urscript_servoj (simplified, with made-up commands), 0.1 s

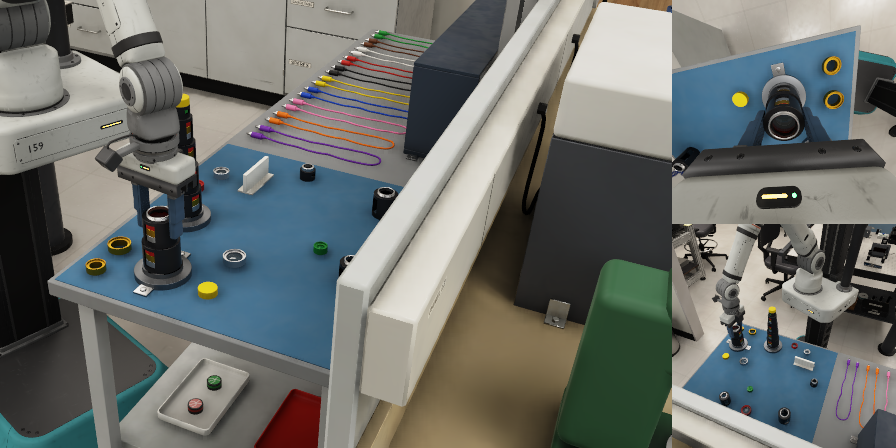R joints 4 32 115 0 32 71, 535 -34 94, 0 0 -100, -97 -26 0, 51. Torso joints 544. Base. Camera 1400 -607 732, -56 64 -52, 72 69 6
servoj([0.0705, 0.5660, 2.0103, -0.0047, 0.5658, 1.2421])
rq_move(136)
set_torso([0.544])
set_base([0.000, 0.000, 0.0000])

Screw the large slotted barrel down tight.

servoj([0.0712, 0.5673, 2.0080, -0.0054, 0.5667, 1.2502])
rq_move(113)
